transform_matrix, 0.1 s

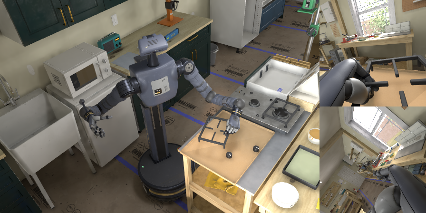R 328 -440 1259, 67 74 7, 74 -67 -1, 96, tips 15 -12 123, 21 106 124, 4 106 125, -13 107 122, -28 104 102. L 531 224 979, 2 -58 -81, -80 47 -36, 0, tips 7 -50 119, 19 -42 120, 6 -47 62, -10 -44 55, -22 -42 51. Base. Camera 1506 -578 2269, -72 29 -63, 45 89 -11
right matrix: -0.041 0.744 0.666 0.328 -0.057 -0.668 0.742 -0.440 0.998 -0.008 0.070 1.259; gripper: 0.096; thumb: 0.015 -0.012 0.123; index: 0.021 0.106 0.124; middle: 0.004 0.106 0.125; ring: -0.013 0.107 0.122; little: -0.028 0.104 0.102
left matrix: -0.596 -0.803 0.024 0.531 -0.662 0.474 -0.580 0.224 0.454 -0.361 -0.814 0.979; gripper: 0.000; thumb: 0.007 -0.050 0.119; index: 0.019 -0.042 0.120; middle: 0.006 -0.047 0.062; ring: -0.010 -0.044 0.055; little: -0.022 -0.042 0.051
base: 0.000 0.000 0.000

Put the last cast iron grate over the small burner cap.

right matrix: -0.042 0.744 0.667 0.328 -0.058 -0.668 0.742 -0.441 0.997 -0.007 0.071 1.260
left matrix: -0.480 -0.871 0.105 0.527 -0.746 0.342 -0.572 0.249 0.462 -0.353 -0.814 0.990; thumb: 0.027 -0.091 0.085; index: 0.026 -0.013 0.096; middle: 0.006 -0.045 0.063; ring: -0.010 -0.043 0.055; little: -0.021 -0.041 0.051
